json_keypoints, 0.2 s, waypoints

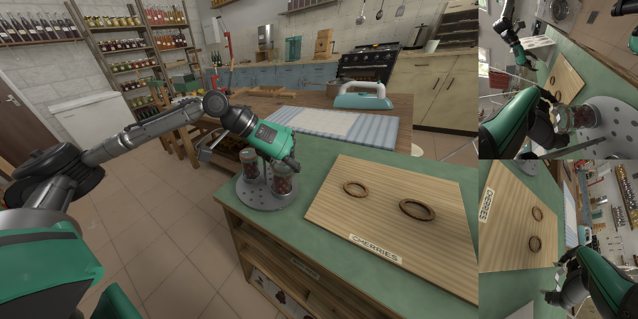R 539 -219 119, 35 -36 -87, 71 70 0, 40, tips 16 9 124, 15 84 125, 6 45 63, -10 43 56, -22 41 51. L 506 164 116, 49 -5 -87, 10 100 0, 41, tips 11 -8 124, 16 -84 126, 6 -45 63, -10 -43 56, -22 -42 50. Base. Camera 190 51 382, 64 50 -58, 53 -84 -14
{"right": {"points": [497.3, -176.5, 222.7, 518.0, -240.2, 118.7, 560.6, -198.1, 118.7], "thumb": [15.7, 9.3, 124.4], "index": [15.3, 83.9, 125.5], "middle": [6.1, 44.7, 63.1], "ring": [-10.1, 43.1, 55.8], "little": [-21.8, 41.5, 51.0]}, "left": {"points": [447.0, 169.9, 220.8, 508.8, 194.3, 116.3, 502.8, 133.5, 116.4], "thumb": [11.1, -8.5, 124.1], "index": [15.7, -84.5, 125.6], "middle": [6.3, -44.6, 62.5], "ring": [-10.0, -43.2, 55.8], "little": [-21.9, -42.2, 50.5]}, "base": [0.0, 0.0, 0.000]}

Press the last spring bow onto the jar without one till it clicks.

{"right": {"points": [496.6, -176.4, 221.8, 523.3, -235.1, 118.1, 555.3, -203.5, 118.2], "thumb": [19.2, 50.4, 114.3], "index": [19.4, 42.9, 114.5], "middle": [6.1, 44.8, 63.1], "ring": [-10.2, 43.4, 55.6], "little": [-21.0, 40.6, 51.7]}, "left": {"points": [447.3, 169.5, 220.5, 509.4, 195.4, 116.2, 502.2, 132.1, 115.6], "thumb": [11.1, -7.2, 124.1], "index": [15.4, -86.8, 125.6], "ring": [-10.1, -43.4, 55.7], "little": [-20.8, -41.2, 51.3]}, "base": [-0.1, 0.4, 0.000]}
